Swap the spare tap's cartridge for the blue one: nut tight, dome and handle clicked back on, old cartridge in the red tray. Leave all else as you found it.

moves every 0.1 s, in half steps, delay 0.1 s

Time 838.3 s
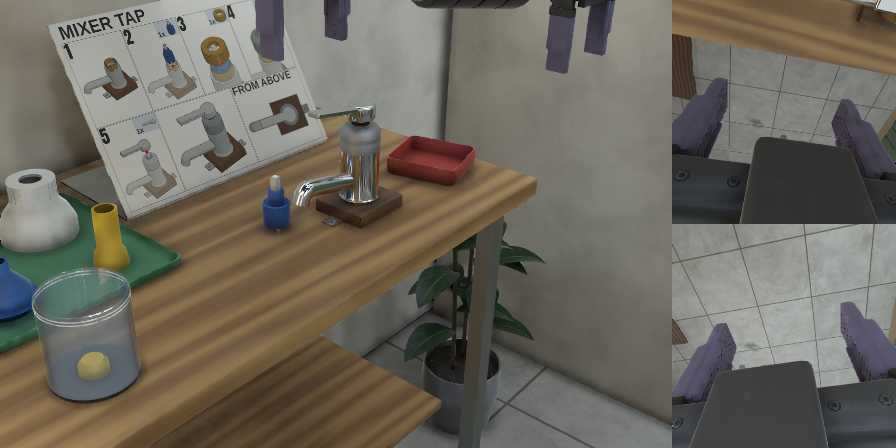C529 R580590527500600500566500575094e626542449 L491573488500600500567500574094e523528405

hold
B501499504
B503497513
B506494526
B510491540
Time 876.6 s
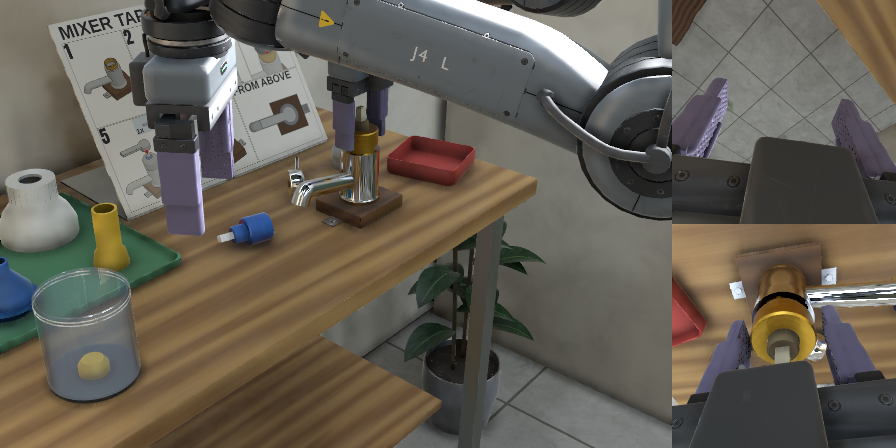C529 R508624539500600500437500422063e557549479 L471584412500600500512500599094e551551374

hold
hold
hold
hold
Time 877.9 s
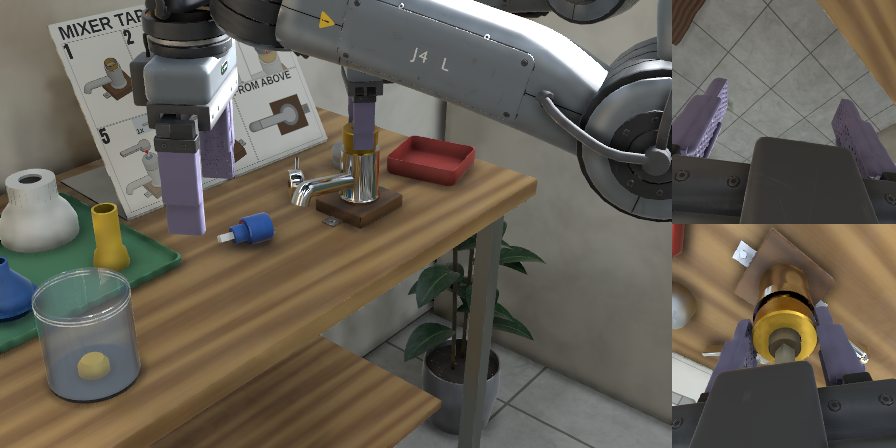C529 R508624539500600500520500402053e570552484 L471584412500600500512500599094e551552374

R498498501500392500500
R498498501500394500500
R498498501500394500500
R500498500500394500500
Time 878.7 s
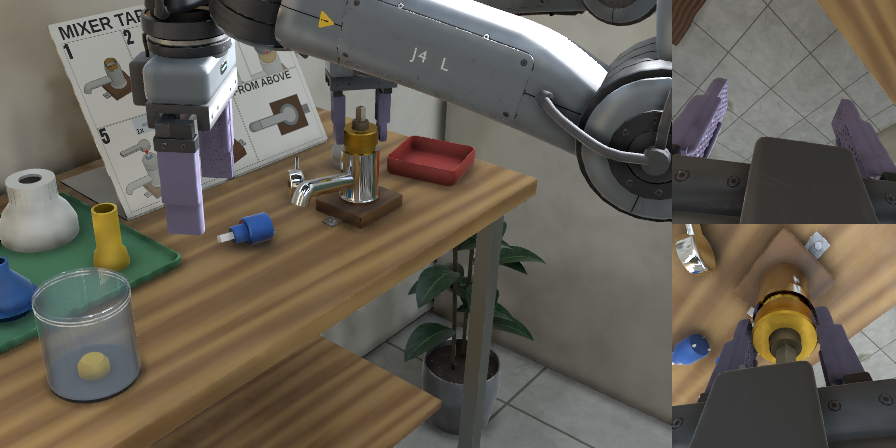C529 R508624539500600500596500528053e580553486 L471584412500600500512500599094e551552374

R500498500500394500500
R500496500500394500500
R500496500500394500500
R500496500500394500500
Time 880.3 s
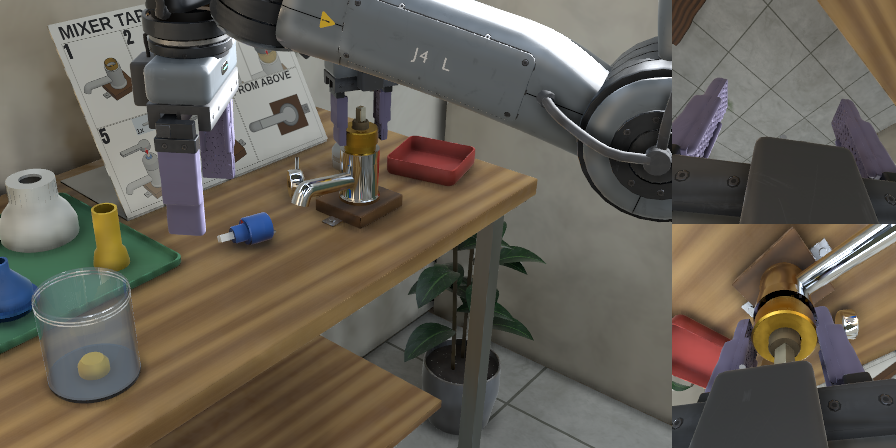C529 R509623539501600500410501457053e581547519 L471584412500600500512500599094e551552374

R495498504501452502500
R494498502500480500500e498496509
hold
R494498502501502502500
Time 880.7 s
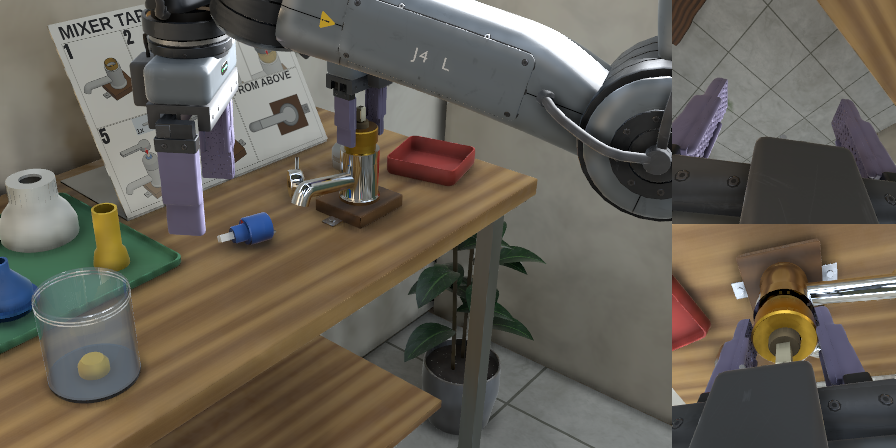C529 R509623539501600500434501425053e582544526 L471584412500600500512500599094e551551374

hold
hold
R495498504501502502511
hold
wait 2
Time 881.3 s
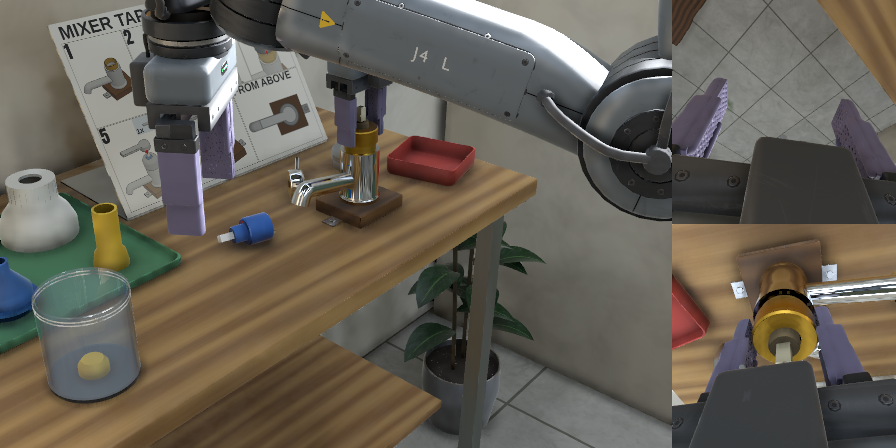C529 R509623539501600500434500425053e582544526 L471584411500600500512500599094e551551374

hold
hold
R500500500500516500500
R500500500500538500500
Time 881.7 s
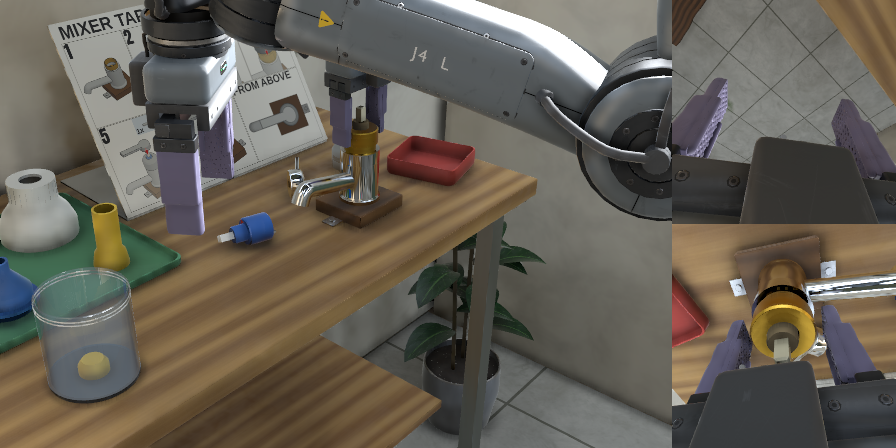C529 R508623539500600500434500425064e582544526 L471584412500600500512500599094e551551374

R499500498500566500500e495518460
R499500498500590500500
R499500498500602500500e491524432
R501500502500606500500
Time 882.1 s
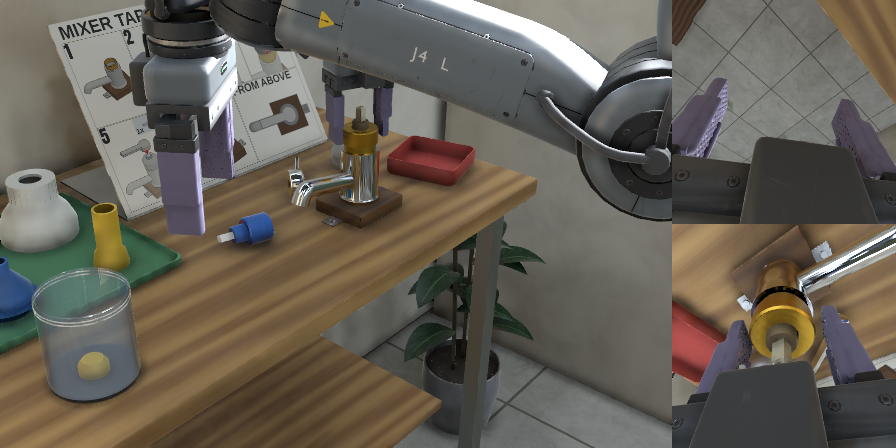C529 R508623539500600500411500455064e581548518 L471584412500600500512500599094e551552374

R502502499500606500500
R502500499500608500500
R500500500499608498500
R500500500499606498500
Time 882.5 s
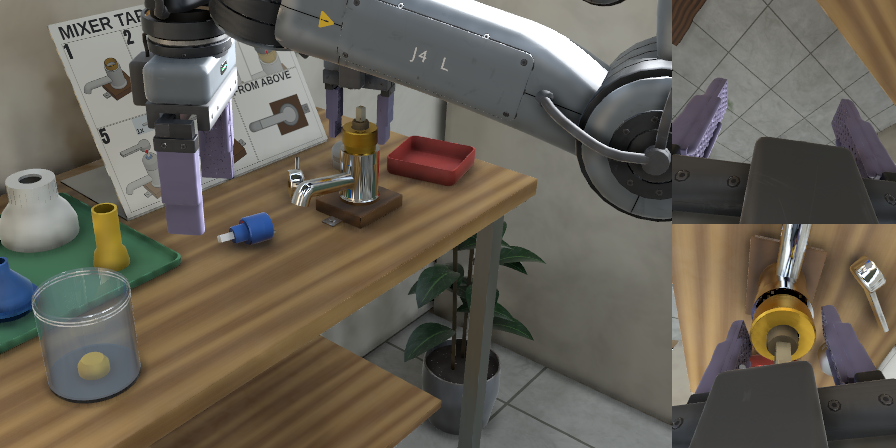C529 R508623539500600500410500544064e580552503 L471584412500600500512500599094e551552374

R500500500502604499500
R502502499502604499500
R500500500502606499500
R500500500502606499500
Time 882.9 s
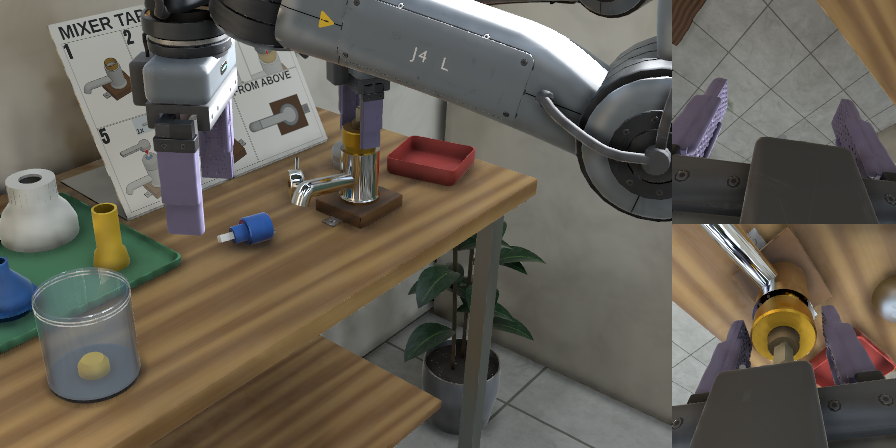C529 R508623539500600499471501596064e580553494 L471584412500600500512500599094e551552374

R500500500500606500500
R500500500500606500500
R500500500502606499500
R501500502502606499500
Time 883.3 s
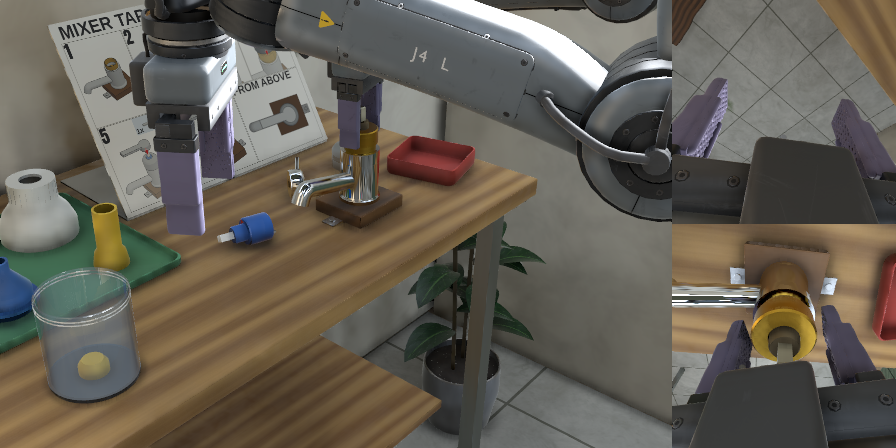C529 R508623539500600499551501586064e581553489 L471584412500600500512500599094e551552374

R501500502500606500500
R500500500500606500500
R499500498502606499500
R500500500502606499500
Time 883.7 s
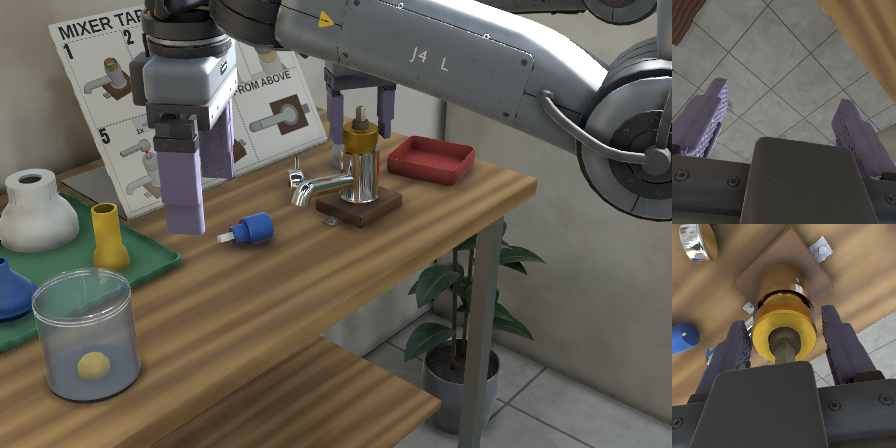C529 R508623539500600499598500521064e580553486 L471584412500600500512500599094e551552374

R500500500500606500500
R500502500500606500500
R500502500500606500500
R500500500499606498500
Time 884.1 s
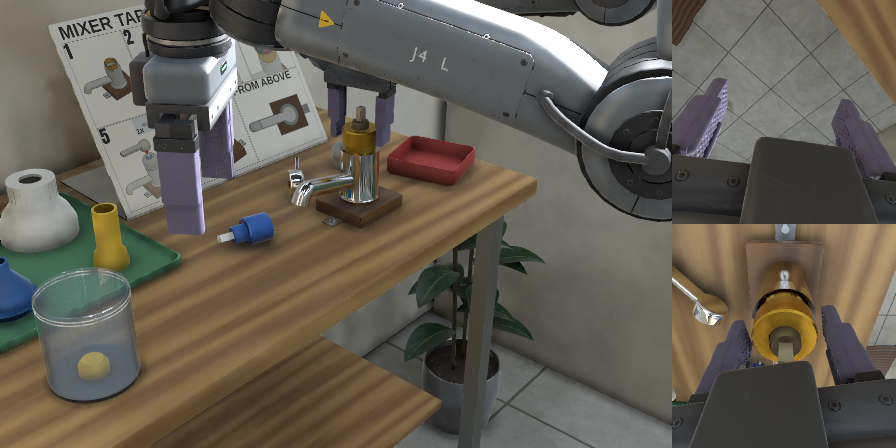C529 R508623539499600500582500442064e577553485 L471584412500600500512500599094e551552374

R500500500499606498500
R500500500502606499500
R502500499501606498500
R502500499499606498500
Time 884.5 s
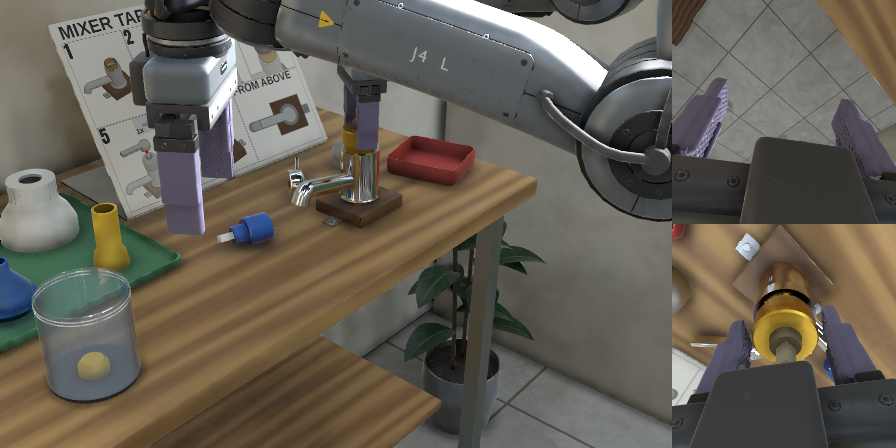C529 R508623540499600500513500401064e569552483 L471584412500600500512500599094e551552374

R500500500500594500500e457492487
R499502498499576498500
R502502499501548498500
R498500501502520499500
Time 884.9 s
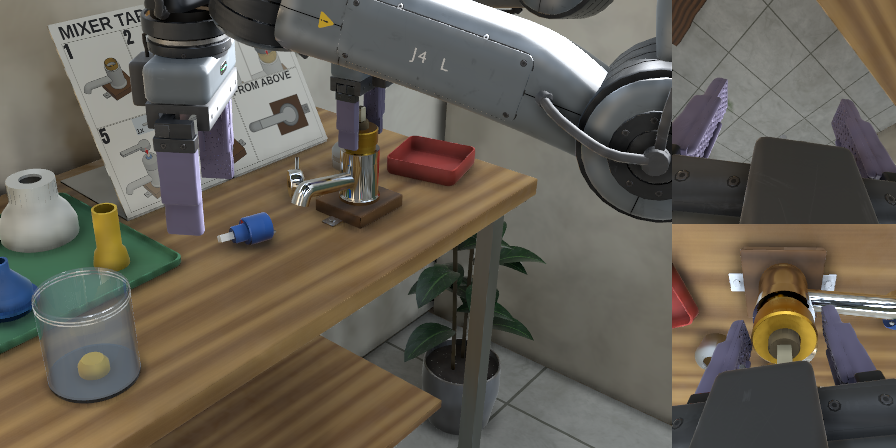C529 R508623539500600500444500417064e560550480 L471584411500600500512500599094e551552374

hold
R500500500
R500498500500498500475
R500500500
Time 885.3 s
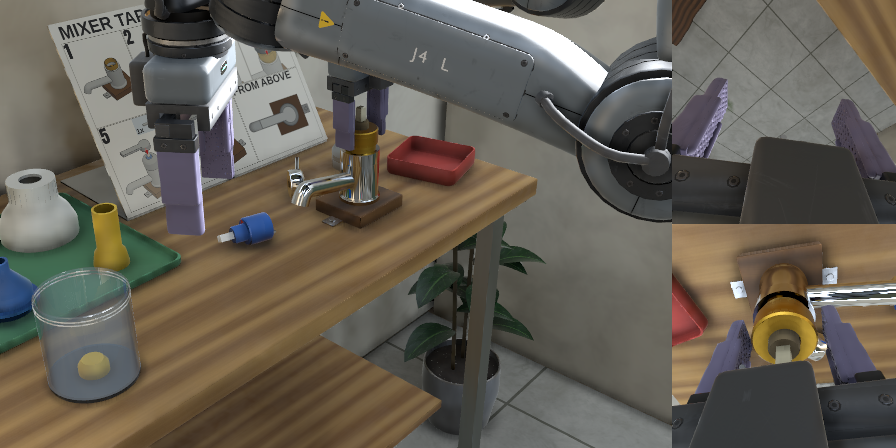C529 R508623539500600500437500422064e558550479 L471584412500600500512500599094e551552374

hold
hold
hold
hold
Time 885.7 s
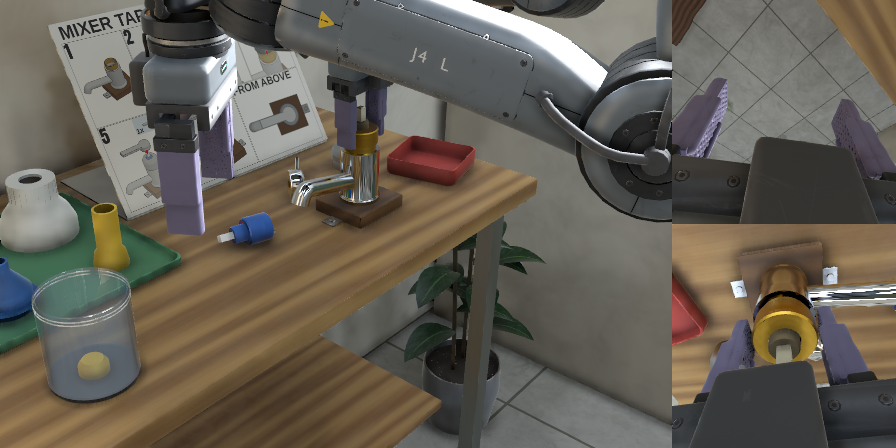C529 R508623539500600500437500422053e558550479 L471584412500600500512500599094e551552374

hold
hold
R500500500500486500490
R500500500500464500490
R501498502500438500490
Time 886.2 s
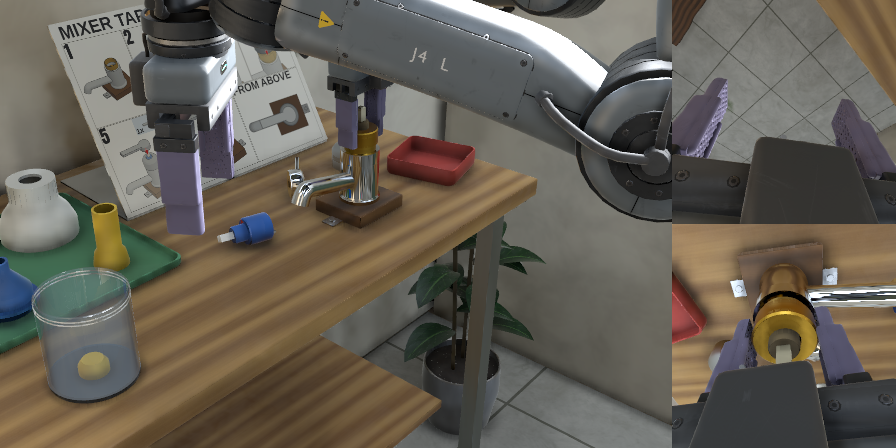C529 R508623539500600500441500419053e559550480 L471584412500600500512500599094e551552374

R499498502500412500500
R499498502500398500500
R498498501498396501500
R498498501499396502500
